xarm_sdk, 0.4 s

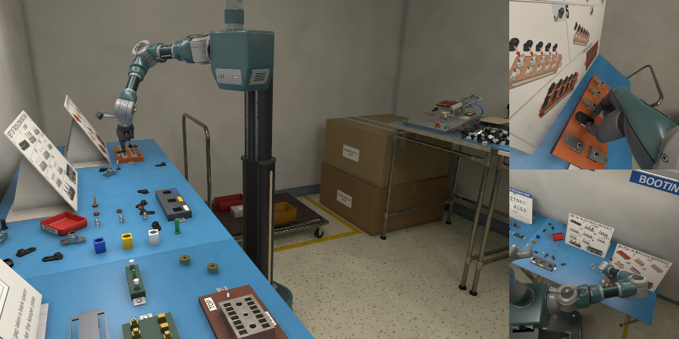R 286 -485 952, -1 0 -100, -43 -90 1, 1, tips 16 36 124, 16 59 125, 6 46 63, -10 43 56, -22 42 51. Base. Camera 1176 1066 1389, -72 -62 -30, -65 76 1
arm.set_servo_cartesian([285.9, -484.7, 952.3, 179.6, 0.6, -25.4])
arm.set_gripper_position(10)
arm.move_thumb(16.2, 35.9, 123.6)
arm.move_index(16.2, 58.5, 124.8)
arm.move_middle(6.4, 45.6, 62.9)
arm.move_ring(-10.1, 43.4, 55.6)
arm.move_little(-22.0, 42.1, 51.0)
base.move(0.0, 0.0, 0.0)

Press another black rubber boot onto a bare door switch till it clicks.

arm.set_servo_cartesian([285.8, -484.3, 945.5, 179.6, 0.6, -25.5])
arm.set_gripper_position(2)
arm.move_thumb(17.4, 45.3, 120.6)
arm.move_index(17.5, 49.6, 121.8)
arm.move_middle(6.4, 45.6, 62.8)
arm.move_ring(-10.4, 42.8, 55.8)
arm.move_little(-21.3, 41.2, 51.7)
